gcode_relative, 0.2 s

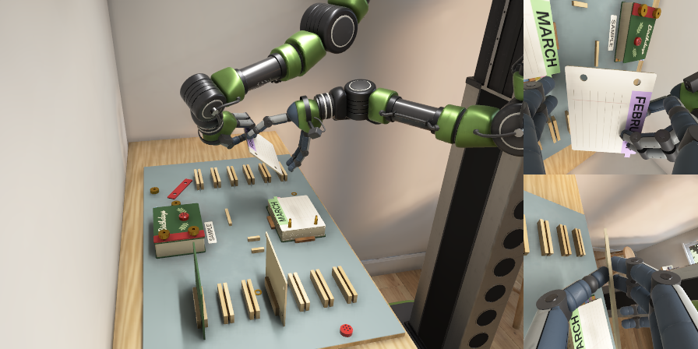R 519 -147 1040, -73 -55 -41, -58 17 80, 0, tips 0 -8 144, 12 6 146, -12 6 146. L 475 -69 1027, 64 -13 -75, 76 1 65, 120, tips 0 69 146, 12 -68 147, -12 -68 147. Base. Camera 726 867 1484, -21 -85 -48, -97 23 1

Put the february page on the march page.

T2 G91 G1 X8.7 Y-2.0 Z-10.0 A-0.1 B-0.3 C0.0 S119.9
